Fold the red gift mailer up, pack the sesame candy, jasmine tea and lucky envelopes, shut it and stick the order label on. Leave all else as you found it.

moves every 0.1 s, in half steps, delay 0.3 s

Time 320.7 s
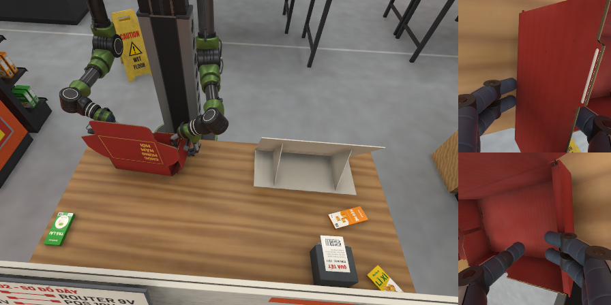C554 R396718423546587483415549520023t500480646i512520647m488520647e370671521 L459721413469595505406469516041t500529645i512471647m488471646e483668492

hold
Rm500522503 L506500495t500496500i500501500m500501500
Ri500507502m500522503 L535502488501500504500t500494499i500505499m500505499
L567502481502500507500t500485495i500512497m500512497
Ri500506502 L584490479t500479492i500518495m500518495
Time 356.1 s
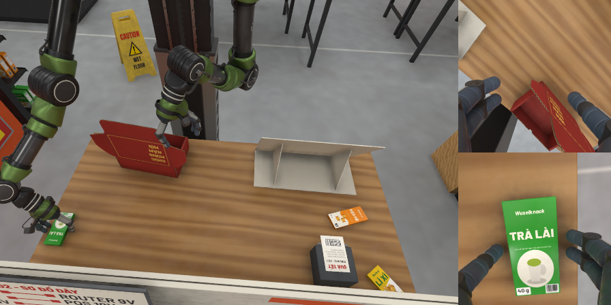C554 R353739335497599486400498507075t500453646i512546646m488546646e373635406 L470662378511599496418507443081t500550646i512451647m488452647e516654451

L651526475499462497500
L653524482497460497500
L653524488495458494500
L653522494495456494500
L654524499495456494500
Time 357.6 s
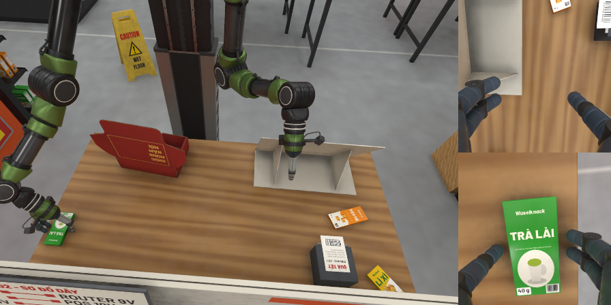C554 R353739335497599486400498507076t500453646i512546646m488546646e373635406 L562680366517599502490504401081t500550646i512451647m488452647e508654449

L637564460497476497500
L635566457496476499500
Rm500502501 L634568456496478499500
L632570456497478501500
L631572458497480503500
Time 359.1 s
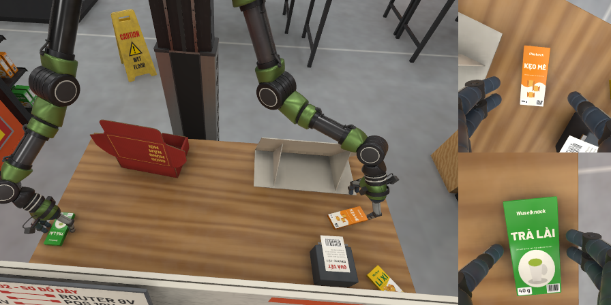C554 R353739335497599486400498507076t500453646i512546646m488546647e373636406 L621710348513599505526502404081t500550646i512451647m488452647e543645417

L496562501t500498500i500502500m500501500
L494578500t500493500i500506500m500506500
L496588501t500501500i500501500m500500499
L496598501
L497600501i500498500m500498500
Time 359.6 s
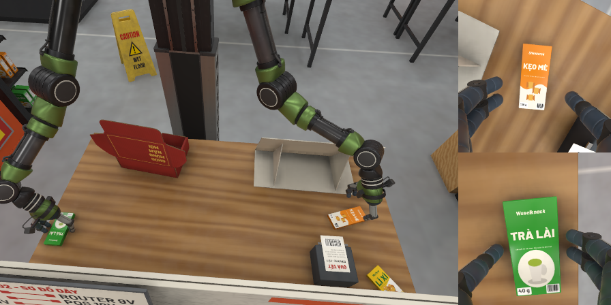C554 R353739335497599486400498507076t500453646i512546646m488546647e373635406 L621718348513599505526502404074t500545646i512454647m488454647e544644417

L497592501
L499566504
L497536503
Rm500500501
hold
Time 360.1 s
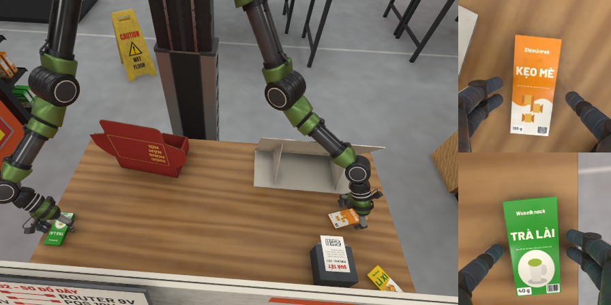C554 R353739335497599486400498507076t500453646i512546646m488547646e373635406 L620737348513599505526502404075t500547646i512454647m488454647e551639411

hold
hold
Rt500504500i500495500m500496500 Lt500496500i500504500m500504500
Rt500512500i500488500m500488500 Lt500488500i500512500m500512500
Rt500512500i500488500 Li500512500
Rt500512500i500488500m500488500 Lt500488500i500512500m500512500
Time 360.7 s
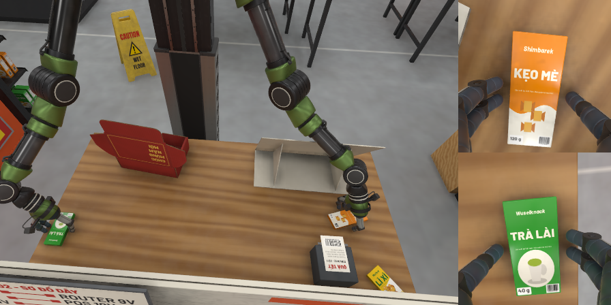C554 R353739335497599486400498507076t500453646i512546646m488546647e373635406 L620739348513599505526502404076t500547646i512454647m488454647e552638410

Rt500505500i500495500m500488500 L499500502t500495500i500505500m500505500
Rt500502500i500498500m500498500 Lt500499500i500501500m500501500
Rt500508499i500494499m500498500 Lt500494498i500505499m500504499
Rt500513497i500489498m500495499 Lt500488497i500509498m500508498
R503500505t500513497i500488498m500494499 L499496502t500485497i500511498m500511499
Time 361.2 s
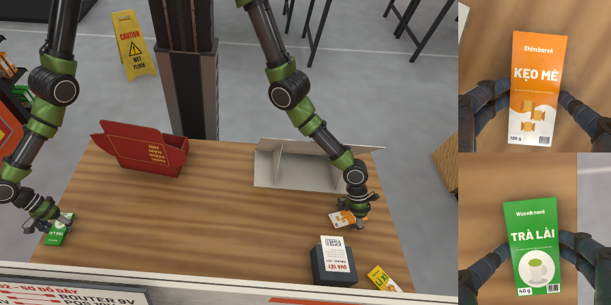C554 R353739335497599486400498507056t500464646i512535647m488538647e373635406 L620739348513599505526502404055t500536646i512464647m488464647e552638410

R503482505t500514497i500485497m500491499 L500480500t500487497i500511498m500511499
R503460505 L500456500t500487497i500512498
R499426502 L499424502
R499404504 L498404506
R499420504 L498418506
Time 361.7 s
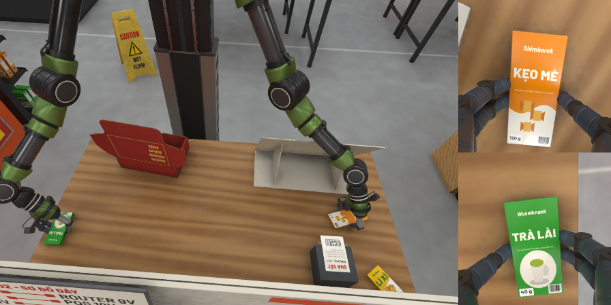C554 R353737335498599486400499507052t500466645i512535647m488536646e375638408 L620737348513599505526502404053t500534645i512464647m488464647e550640411

R501450504
hold
L498494499
R499500502
hold
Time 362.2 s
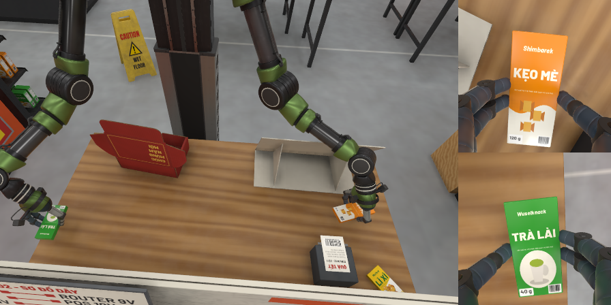C554 R353724335498599486400499507052t500466645i512535647m488536646e378642415 L620724348513599505526501404053t500534645i512464647m488464647e545644416

hold
hold
R496498505 L501498504
hold
R497500503
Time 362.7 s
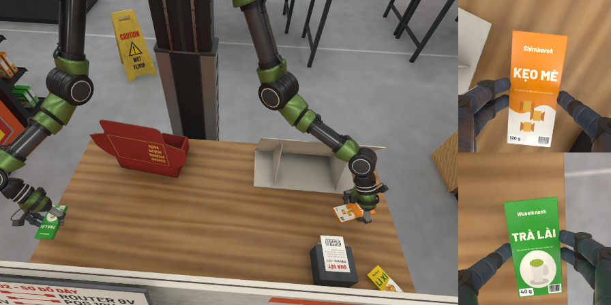C554 R353724335498599486400499507052t500466645i512535647m488536646e379642415 L620724348513599505526502404053t500534645i512464647m488464647e545644416

hold
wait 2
L453486508502512501500
L412476514504524499500
L373470524508534501500
L363466534511538499500
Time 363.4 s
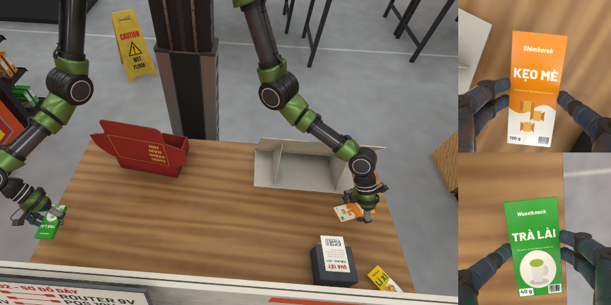C554 R353724335498599486400499507052t500466645i512535647m488536646e378642415 L620724348513599505526502404053t500534645i512464647m488464647e544644416

L360466544513540500500
L361468548515542500500
L363472549516544501500
L363474549516544501500
L361476546516544503500
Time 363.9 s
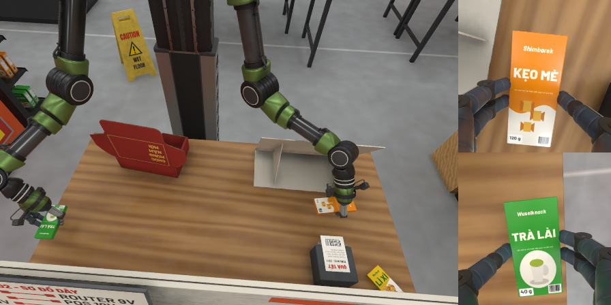C554 R353724335498599486400499507052t500466645i512535647m488536646e378642415 L596718353515599508503507400053t500534645i512464647m488464647e526652429

L360476544516544503500
L359476541513544504500
L359474539513542504500
L361474540511540504500
L361472540511540504500
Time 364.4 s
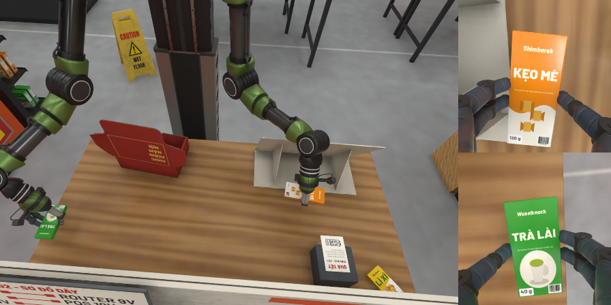C554 R353724335498599486400499507052t500466645i512535647m488536646e378642415 L572714361518598513477517404053t500534645i512464647m488464647e514654440

L362470544511540504500
L363468547509538505500
L366466552509538505500
L367466556507536504500
L372462560507538504500
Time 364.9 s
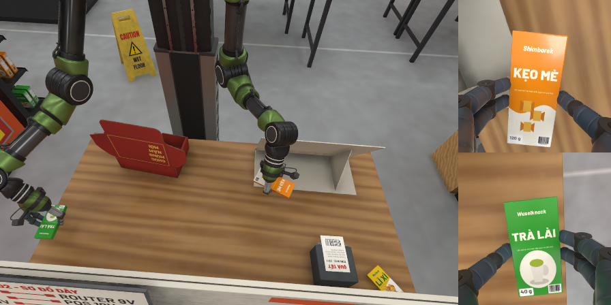C554 R353724335498599486400499507052t500466645i512535647m488536646e378642415 L541708369521597516448524418053t500534645i512464647m488464647e507653457

L374460567507538504500
L378458572505538504500
L381456577505538504500
L385456583503538505500
L390454587503540505500
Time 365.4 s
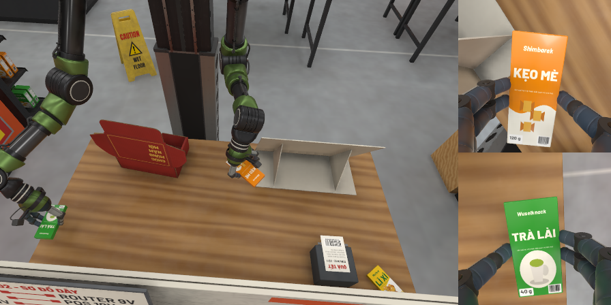C554 R353724335498599486400499507052t500466645i512535647m488536646e378642415 L515700380523596514429527435053t500534645i512464647m488464647e511650471

L392456594502540507500
L396458597501542509500
L396464597499544510500
L394470596498546512500
L389484591498548514500
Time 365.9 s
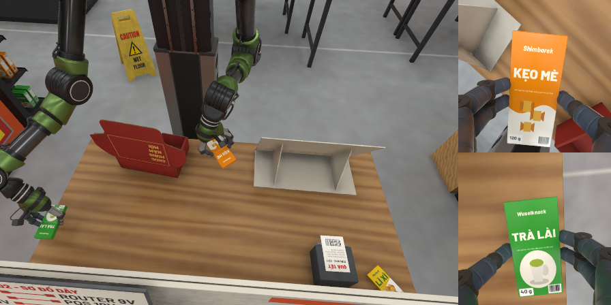C554 R353724335498599486400499507052t500466645i512535647m488536646e378642415 L492692396525596509414526457053t500534645i512464647m488464647e528646478

L385498583497548516500
L381518569494546519500
L374534559493542521500
L370550545491538520500
L370558532492534518500
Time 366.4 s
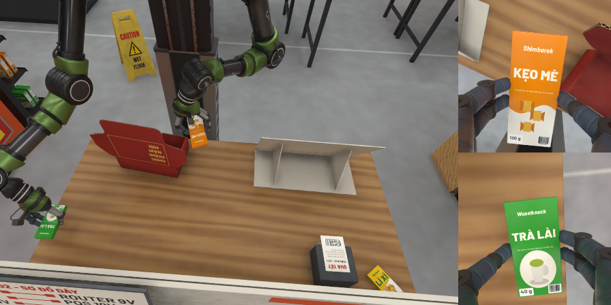C554 R353724335498599486400499507052t500466645i512535647m488536646e378642415 L471688413519598499403519486053t500534645i512464647m488464647e545645467

L370566519490530518500
L371568509490526518500
L372572499488522517500
L378568493486518517500
L411550490490512512500
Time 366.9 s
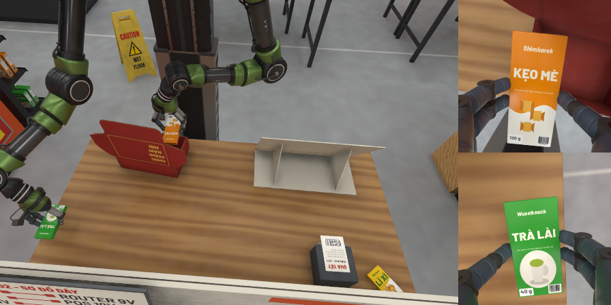C554 R353724335498599486400499507052t500466645i512535647m488536646e378642415 L445698420506599490401507510053t500534645i512464647m488464647e538650453

L449528494
hold
L496502501499502504500
hold
hold
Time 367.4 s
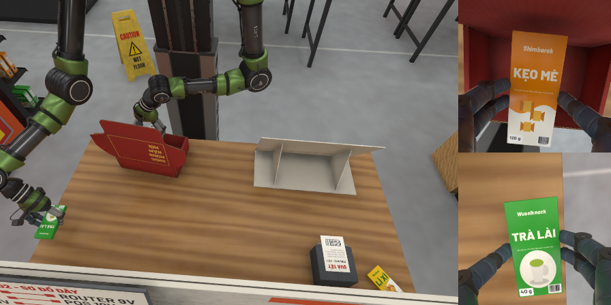C554 R353724335498599486400499507052t500466645i512535647m488536646e378642415 L427708418498599483402501519053t500534645i512464647m488464647e529653448

hold
L499530502503500499500
L499560502503500497500
L501590503
L501602503
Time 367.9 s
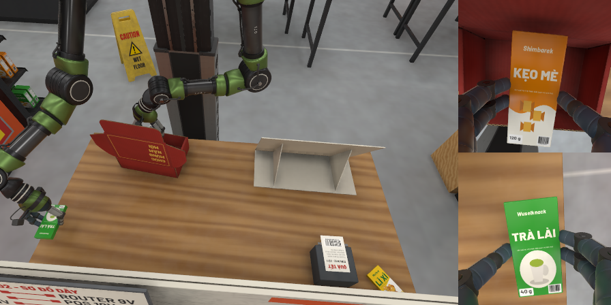C554 R353724335498599486400499507052t500466645i512535647m488536646e378642415 L426709418496598483402500520053t500534645i512464647m488464647e528653448

L504606501
L502604501
L504588501t500488499m500512498
L503566503
L501538503
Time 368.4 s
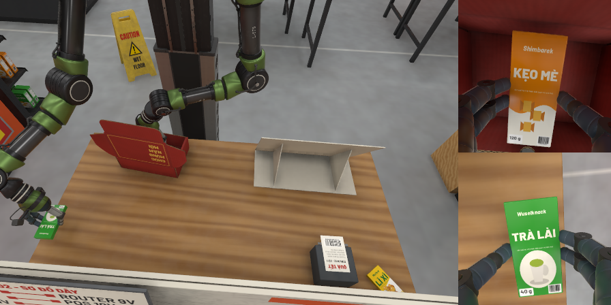C554 R353724335498599486400499507052t500466645i512535647m488536646e378642415 L426727418498599484402501520053t500534645i512464647m488464647e525653447

hold
hold
hold
hold
hold
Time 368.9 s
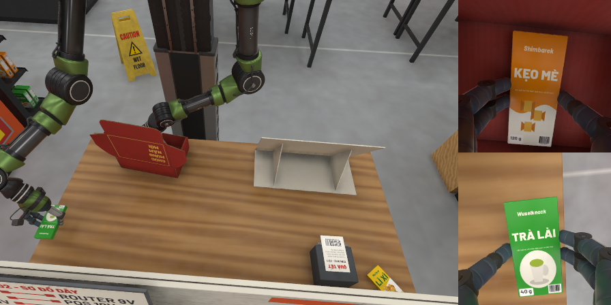C554 R353724335498599486400499507052t500466645i512535647m488536646e378642415 L426738418498599484402501520053t500535646i512465647m488465646e522654447

hold
L504500501
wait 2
L504500501
hold
Rt500512498i500484497
Lt500486497m500509498
Lt500493499i500506499m500505499
Lt500500501i500500501m500500501
Lt500502500i500498500m500499500
Lt500503500i500497500m500497500
Lt500503500i500496500m500496500
Lt500508499i500493499m500492500
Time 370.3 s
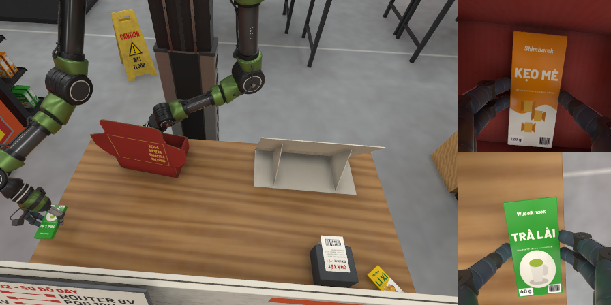C554 R353724335498599486400499507052t500466645i512535647m488536646e378642415 L426738418498599484402501520056t500537646i512464647m488464646e523654447

Lt500509499i500492499m500488500
Li500494500m500487500
Lt500503500m500490500
Lm500494500
R513476506500504500500 L502476501m500498500
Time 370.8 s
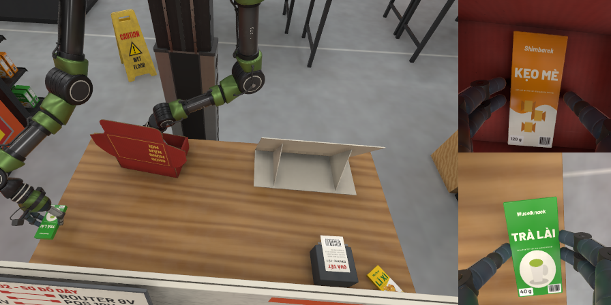C554 R353724335498599486400499507052t500466645i512535647m488536646e378642415 L426738418498599484402501520073t500546645i512456646m488456646e523654447

R534436513503510499500 L502432501m500503500
R558400523503514497500 L501388503m500505500
R574380530503516497500 L501360503m500505500
R585380537502514494500 L521360507501492498500
R592382540502512492500 L551374512501480498500
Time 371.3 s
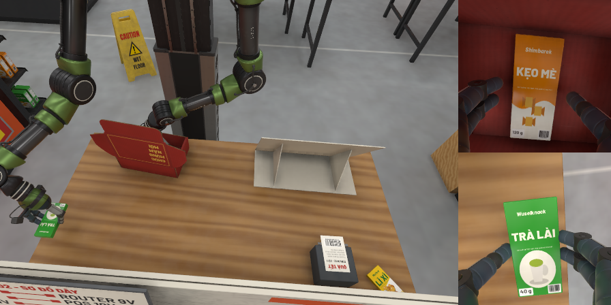C554 R356717336498599487401500511052t500466645i512535647m488536646e382645420 L426730418498599484402501520078t500547646i512454647m488451646e525653448

R595388543501510492500 L582392513501468498500
R601392545501508490500 L603406506499462497500
R604398548501504490500 L614416490497460497500
R608402551500502487500 L621424478495462496500
R609406554500500487500 L622434465493464496500
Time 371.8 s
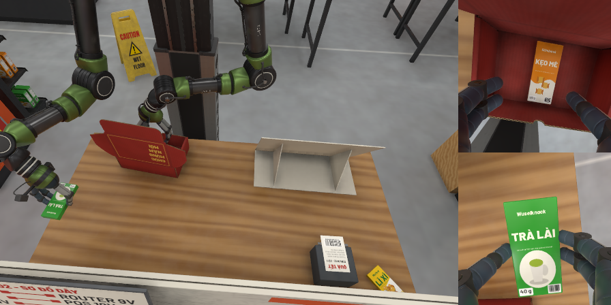C554 R374694344501599488402504519052t500466645i512535647m488536646e392651432 L436706419500599484400501507076t500547646i512454647m488454646e537651451

R610410556500498487500 L623442457491466495500
R609414560500496485500 L625450452490466493500
R610418562501492484500 L625456445488464490500
R612424565501490484500 L624464439488462490500
R615428568502488482500 L621470431491458489500
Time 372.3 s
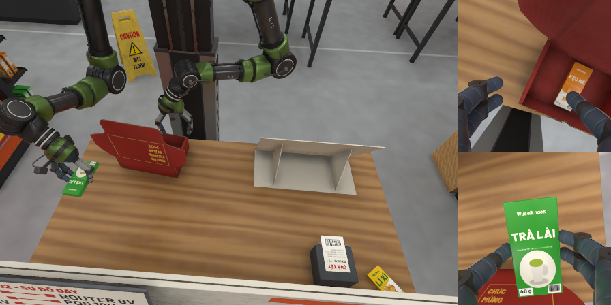C554 R395676355509599488403511519052t500466645i512535647m488536646e398653442 L461692413507598481402503482076t500547646i512454647m488454646e552643462

R614432572504486482500 L610478424492456491500
R612436576504484480500 L596486417494452492500
R610442581504480480500 L580498408495452494500
R610446583505478478500 L566506397499450497500
R610452590505476477500 L560512385503452499500
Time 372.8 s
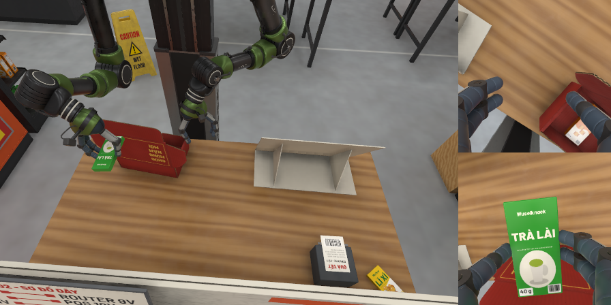C554 R418661368520597490403521512052t500466645i512535647m488536646e401654449 L484686399518596480411507455076t500547646i512454647m488454646e546639483

R609456593507474477500 L555516373504454499500
R605466599507472477500 L555520366506458500500
R601474604509470478500 L558524365508464501500
R593494611509470480500 L563526367512472502500
R580516618507470483500 L570526373514480502500
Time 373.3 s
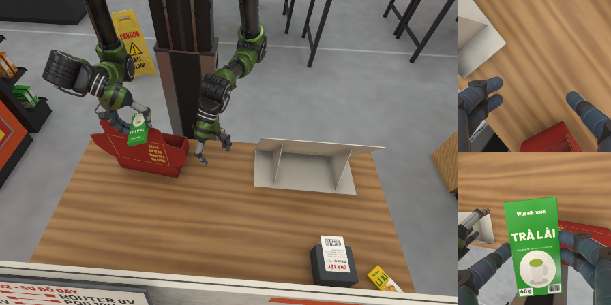C554 R438653384533594497406533499052t500466645i512535647m488536646e402654456 L495688380523597488428508431076t500547646i512454647m488454646e527645480

R553548616504476493500 L579526378514488502500
R518578607501484503500 L588526388513496504500
R483602591496496513500 L598528397513502506500
R453612575493504523500 L605530408510508507500
R434614563490510532500 L613530416508514509500
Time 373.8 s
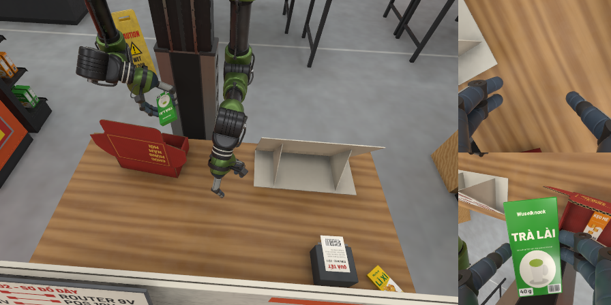C554 R454656408541591508411542483052t500466645i512535647m488536646e397652475 L510694352522597502440515421076t500547646i512454647m488454646e512654450

R420612552488514536500 L620532427505518510500
R415612544487520540500 L625534437502520513500
R411610537487524540500 L631534445498522514500
R416610526487530540500 L634534456493524517500
R425612512485534535500 L637534464486524519500
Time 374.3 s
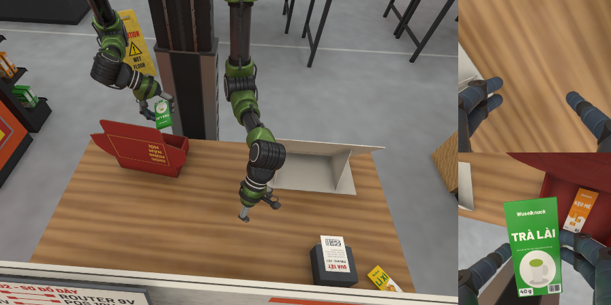C554 R441679420523597501404523487052t500466645i512535647m488536646e390642500 L533701335516599506433515428076t500547646i512454647m488454646e515653428

R442612496483538528500 L615528476484520516500
R463612478479542519500 L576516486488514511500
R481592473482538511500i500484496m500494500
R492558479486526504500
hold
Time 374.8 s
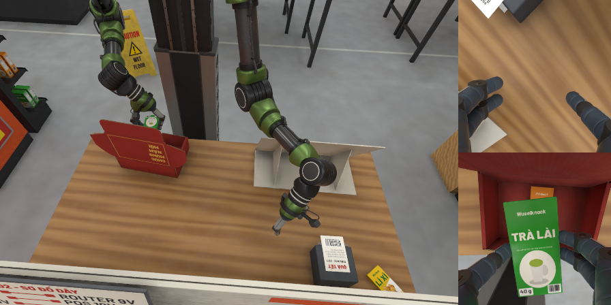C554 R427702421500599489400501509052t500466645i512535647m488536646e385634511 L557707328505600498422502438076t500547646i512454647m488454646e527649416

hold
R500502500
hold
hold
hold
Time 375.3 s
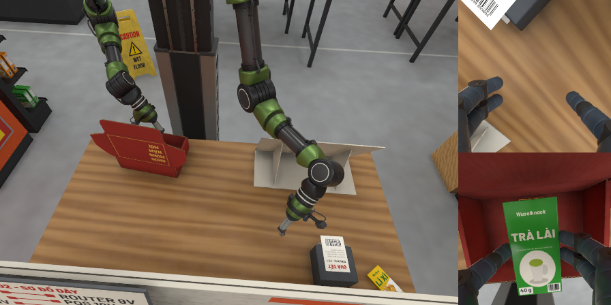C554 R426709418496599483402500520052t500466645i512535646m488536647e380634509 L558708328504600497421501439076t500547646i512454647m488454646e527649416

hold
R500498500 L497498501
L496498501
hold
R500500500
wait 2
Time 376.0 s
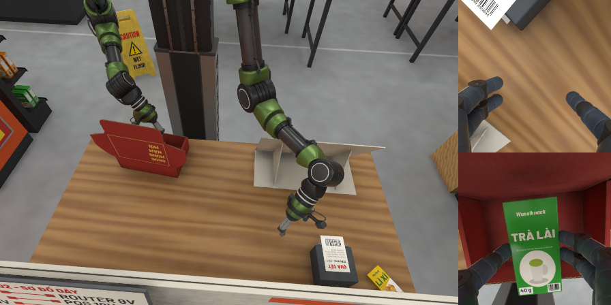C554 R426709418496598483402500520052t500466645i512535646m488536647e381634509 L558708328504600497421501439076t500547646i512454647m488454646e527649416

hold
R499530502502500501500
R499560502504500501500
R499582502
R499586502 L499498502
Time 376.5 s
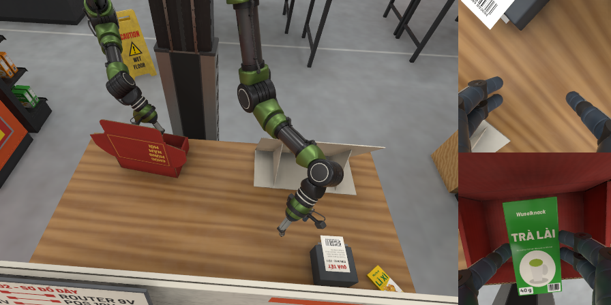C554 R426710418496599483402500520052t500466645i512535646m488536647e381634509 L557708328504600497421501439076t500547646i512454647m488454646e527649416

R499586502
R501584503
R499574502
R499558502
R499536502
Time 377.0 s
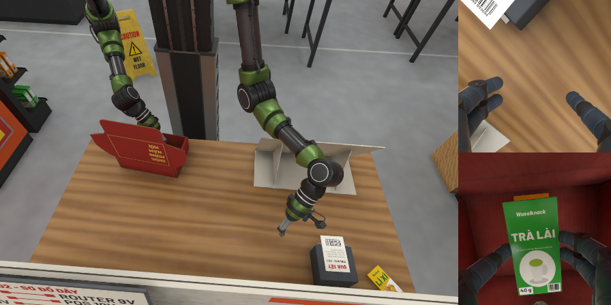C554 R426725418496599485402499520052t500466645i512535646m488536647e382637505 L557708328504600497421501439076t500547646i512454647m488454646e527649416

hold
R499504502
hold
hold
hold
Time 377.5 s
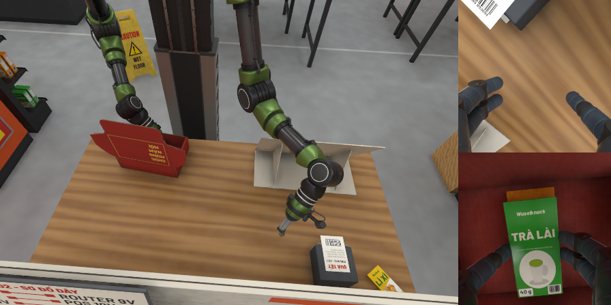C554 R427734418496599485402499520052t500466645i512535646m488536647e383640501 L557708328504600497421501439076t500547646i512454647m488454646e527649416

hold
Rt500510499i500489498m500495500
Rt500503500i500496500m500498500
Rt500499500i500501500m500501500
Rt500498500i500502500m500502500
Rt500497500i500503500m500504500
Rt500496500i500504500m500505500
Rt500492500i500507500m500506500
R499500502t500494500i500505500
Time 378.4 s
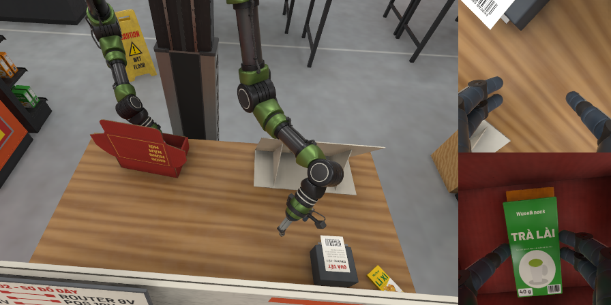C554 R426734418496599485402499520057t500463646i512537646m488537647e384640501 L557708328504600497421501439076t500547646i512454647m488454646e527649416

hold
hold
R499494502
R499460502
R499422502
R499392502
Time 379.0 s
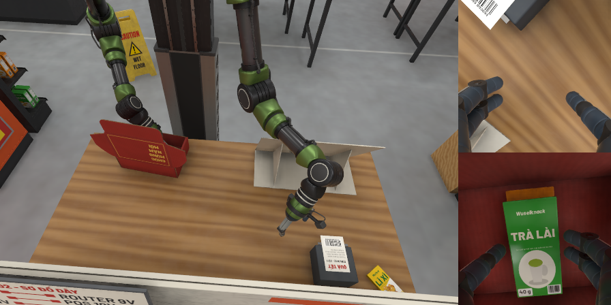C554 R426734418496599485402499520070t500456646i512543646m488543647e384640501 L557708328504600497421501439076t500547646i512454647m488454646e527649416

R499384502
R498404508504492499500
R494428511509482499500
R491450514513474500500
R490460518515470499500
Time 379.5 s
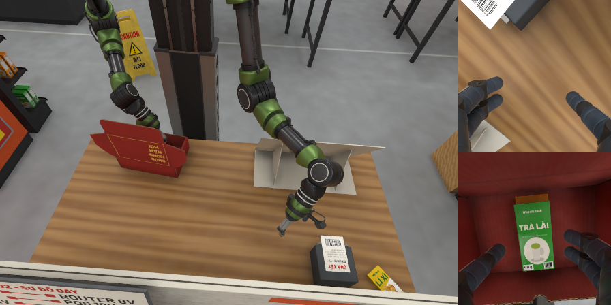C554 R426716418496599485402499519070t500456646i512543646m488543647e382636507 L557708328504600497421501439076t500547646i512454647m488454646e527649416

R486462529515468499500
R481464540515468499500
R478462550515468499500
R476466549513470498500
R483474539511478499500
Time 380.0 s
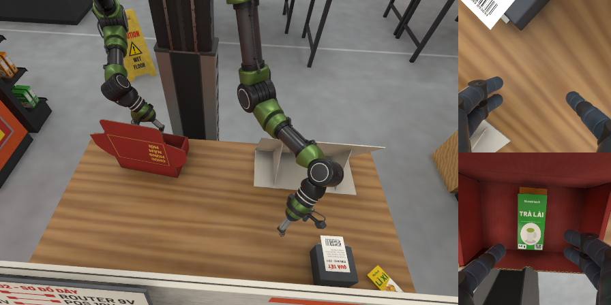C554 R424707422499600494400499500070t500456646i512543646m488543647e392636510 L557708328504600497421501439076t500547646i512454647m488454646e527649416

hold
hold
hold
R497500501
hold
